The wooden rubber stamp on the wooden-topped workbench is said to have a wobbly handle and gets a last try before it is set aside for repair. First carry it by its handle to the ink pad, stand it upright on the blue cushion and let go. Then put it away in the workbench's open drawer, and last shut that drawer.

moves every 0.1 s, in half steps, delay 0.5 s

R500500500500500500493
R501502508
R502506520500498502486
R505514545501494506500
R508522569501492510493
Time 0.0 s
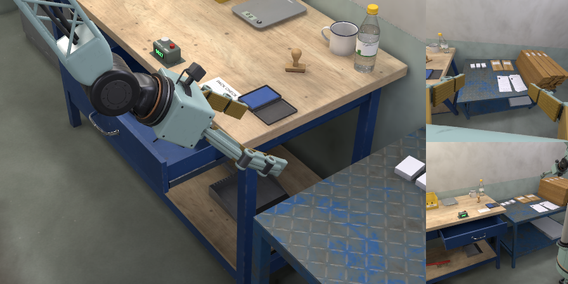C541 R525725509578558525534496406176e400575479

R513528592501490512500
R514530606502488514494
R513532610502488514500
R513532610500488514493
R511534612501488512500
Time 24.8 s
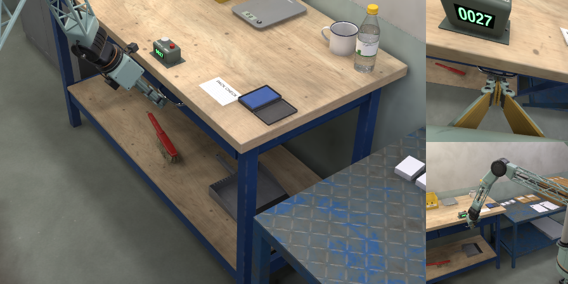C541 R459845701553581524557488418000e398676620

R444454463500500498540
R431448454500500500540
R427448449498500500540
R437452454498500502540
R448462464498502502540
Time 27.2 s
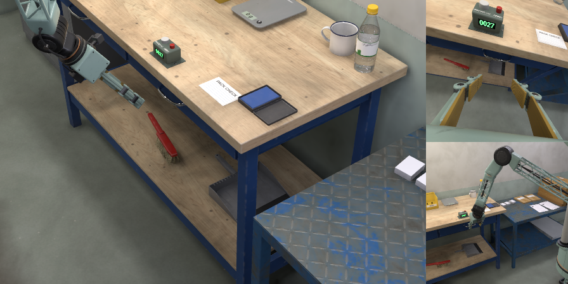C541 R437827686553581525557488419090e382653613

done
